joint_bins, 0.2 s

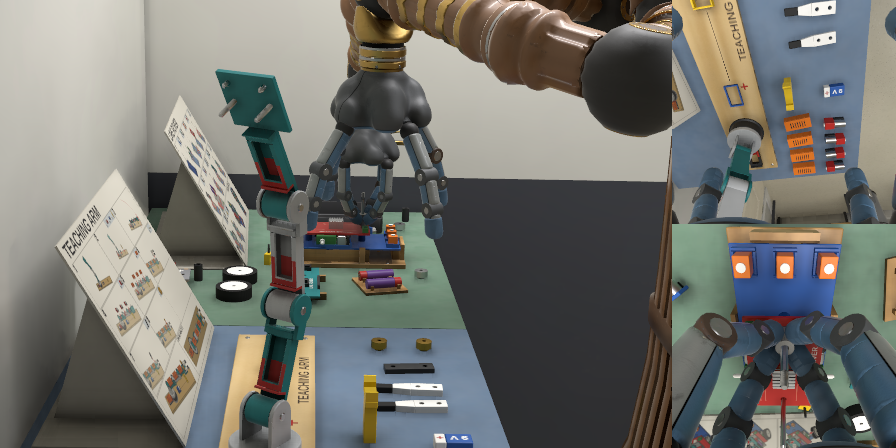R joints -37 101 119 129 -80 -61 -140, 494 -355 92, 1 0 -100, 67 74 1, 9, tips 0 -14 178, 15 0 178, 0 15 178, -14 -1 178. L joints 75 88 -80 135 95 -98 99, 480 333 287, 0 -1 -100, -78 -63 0, 195, tips 0 110 179, 110 0 179, 0 -110 179, -110 0 179. Torso joints 389. Base. Camera 506 1751 652, 2 -96 -27, -100 -2 2

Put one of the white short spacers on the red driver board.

129 126 130 127 131 128 127 0 128 128 128 128 128 128 128 128 128 128 128 128 128 128 128 128 128 128 128 255 128 128 128 128 128 128 128 128 128 128 128 128 128 128 128 128
